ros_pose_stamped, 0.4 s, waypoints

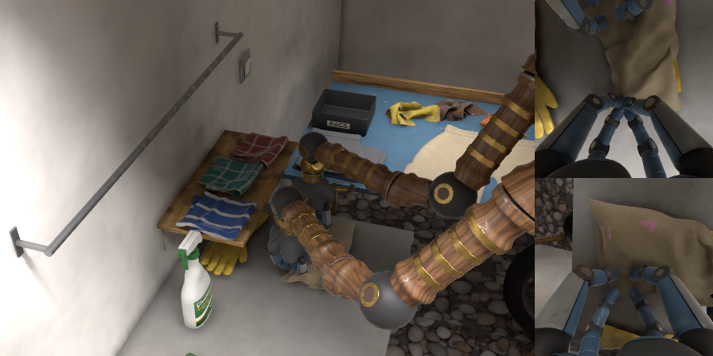R 648 -239 940, 0 0 -100, 51 86 0, 34, tips 0 -27 179, 26 0 179, 0 27 179, -27 0 179. L 637 -55 958, -1 -28 -96, -78 -60 18, 0, tips 0 10 178, 13 0 178, 2 -6 176, -9 0 178. Base. Camera 279 1205 2206, 27 -76 -59, -95 -32 -1
right_pose: {position: {x: 0.6483, y: -0.2386, z: 0.9403}, orientation: {x: 0.262, y: 0.965, z: 0.000, w: 0.001}}
right_gripper: {position: 0.0338}
right_thumb: {thumb_x: 0.0000, thumb_y: -0.0267, thumb_z: 0.1792}
right_index: {index_x: 0.0263, index_y: -0.0002, index_z: 0.1789}
right_middle: {middle_x: 0.0003, middle_y: 0.0266, middle_z: 0.1791}
right_ring: {ring_x: -0.0266, ring_y: 0.0001, ring_z: 0.1788}
left_pose: {position: {x: 0.6375, y: -0.0546, z: 0.9576}, orientation: {x: 0.893, y: -0.429, z: 0.057, w: 0.127}}
left_gripper: {position: 0.0000}
left_thumb: {thumb_x: 0.0000, thumb_y: 0.0098, thumb_z: 0.1784}
left_index: {index_x: 0.0132, index_y: -0.0003, index_z: 0.1782}
left_middle: {middle_x: 0.0019, middle_y: -0.0062, middle_z: 0.1756}
left_ring: {ring_x: -0.0094, ring_y: -0.0004, ring_z: 0.1785}
base: {forward: 0.0000, left: 0.0000, turn_left: 0.000}

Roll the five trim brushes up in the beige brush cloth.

right_pose: {position: {x: 0.6524, y: -0.2371, z: 0.9311}, orientation: {x: 0.263, y: 0.965, z: 0.000, w: 0.001}}
right_gripper: {position: 0.0335}
right_index: {index_x: 0.0261, index_y: -0.0002, index_z: 0.1789}
right_middle: {middle_x: 0.0003, middle_y: 0.0265, middle_z: 0.1791}
right_ring: {ring_x: -0.0264, ring_y: 0.0001, ring_z: 0.1789}
left_pose: {position: {x: 0.6374, y: -0.0545, z: 0.9576}, orientation: {x: 0.893, y: -0.429, z: 0.057, w: 0.127}}
left_thumb: {thumb_x: 0.0000, thumb_y: -0.0135, thumb_z: 0.1623}
left_index: {index_x: -0.0204, index_y: 0.0000, index_z: 0.1531}
left_middle: {middle_x: -0.0002, middle_y: 0.0211, middle_z: 0.1543}
left_ring: {ring_x: 0.0238, ring_y: 0.0003, ring_z: 0.1530}
